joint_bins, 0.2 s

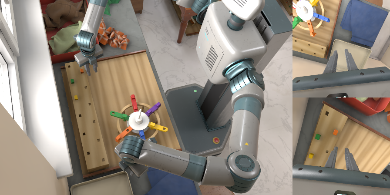R joints 103 29 -118 91 -78 69 129, 652 -172 133, -1 0 -100, -95 -30 1, 28. L joints 123 54 -121 94 108 -85 60, 611 406 289, 0 0 -100, -43 90 0, 28. Torso joints 655. Base. Camera 717 677 1465, -20 -42 -89, -95 29 7

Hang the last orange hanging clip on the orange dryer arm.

122 128 126 107 130 127 138 55 128 128 128 128 128 128 128 55 128 128 128 128
